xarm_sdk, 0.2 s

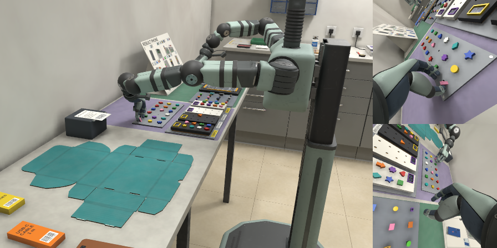R 475 -252 109, 0 0 -100, 58 81 0, 15, tips 13 20 105, 13 59 106, 5 37 62, -9 34 56. L 625 123 16, 0 -1 -100, -4 100 -1, 27, tips 12 -19 105, 20 -59 105, 5 -59 105, -8 -34 55. Base. Camera 48 1477 557, 25 -90 -36, -96 -28 4
right.set_servo_cartesian([474.7, -251.8, 108.5, 179.9, -0.2, 144.6])
right.set_gripper_position(156)
right.move_thumb(12.5, 20.5, 104.5)
right.move_index(13.0, 59.0, 105.8)
right.move_middle(5.4, 36.7, 62.3)
right.move_ring(-8.6, 33.5, 55.5)
left.set_servo_cartesian([624.6, 123.3, 16.2, -179.6, -0.2, -177.5])
left.set_gripper_position(285)
left.move_thumb(12.4, -19.3, 104.5)
left.move_index(20.3, -58.8, 105.1)
left.move_middle(5.0, -59.2, 105.3)
left.move_ring(-8.3, -34.3, 55.3)
base.move(0.0, 0.0, 0.0)

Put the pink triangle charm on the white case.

right.set_gripper_position(153)
right.move_thumb(12.4, 20.5, 104.5)
right.move_index(12.9, 59.2, 105.7)
right.move_middle(5.4, 36.7, 62.4)
right.move_ring(-8.6, 33.5, 55.6)
left.set_servo_cartesian([623.9, 121.0, 19.3, -179.6, -0.2, -177.5])
left.set_gripper_position(289)
left.move_thumb(12.6, -19.7, 104.6)
left.move_index(20.3, -58.9, 105.1)
left.move_middle(5.0, -59.3, 105.3)
left.move_ring(-7.5, -34.0, 55.8)
base.move(0.2, 0.0, 0.0)
